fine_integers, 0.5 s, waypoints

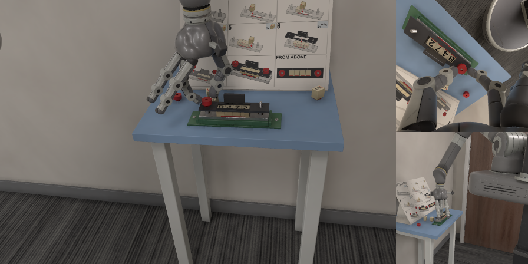R 540 -162 80, 0 0 -100, -77 64 0, 20, tips 0 -21 176, 30 126 156, 0 23 179, -30 126 156. Base. Camera -114 -489 477, 72 40 -57, 42 -90 -11
53966,-16209,8040,-13277,28447,3,2036,0,-2096,17577,3034,12591,15564,0,2270,17892,-3034,12606,15553,0,0,0

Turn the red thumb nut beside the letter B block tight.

54065,-16147,6794,-4057,31122,-12,2014,0,-2030,17573,3034,12594,15560,0,2166,17835,-3034,12672,15487,39,-2,2
